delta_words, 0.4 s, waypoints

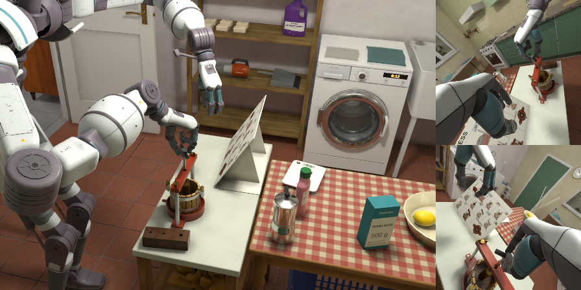R -91 804 1230, 5 100 -1, 97 -4 24, 5, tips 22 40 153, 25 75 154, 9 56 78. L -15 776 1482, 0 100 0, -46 0 89, 40, tips 21 -28 154, 30 -88 155, 6 -88 155. Base. Camera 1061, 1 54 84, 100 -2 0

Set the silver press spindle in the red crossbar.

R down 11 tipaway 0 close 5t502515496i502485495m500500500 L right 0 close 1t500500500 B500500500
